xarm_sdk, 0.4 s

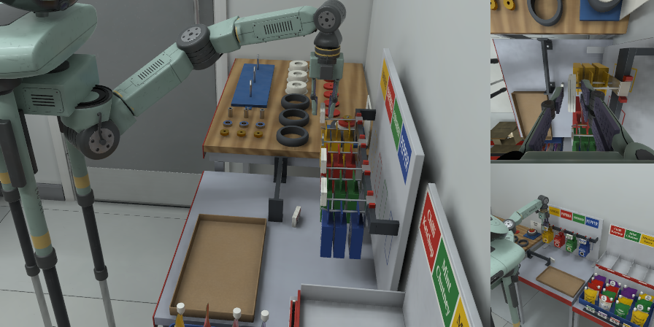R 812 159 300, 0 -1 -100, 100 1 0, 30. Base. Camera 767 -1146 918, -11 85 -52, 99 12 0
arm.set_servo_cartesian([811.7, 159.3, 299.9, 179.8, 0.7, 90.4])
arm.set_gripper_position(211)
base.move(0.0, 0.0, 0.0)

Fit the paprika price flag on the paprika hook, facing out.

arm.set_servo_cartesian([805.3, 159.2, 328.2, 179.8, 0.8, 90.4])
base.move(-0.2, -0.1, 0.0)
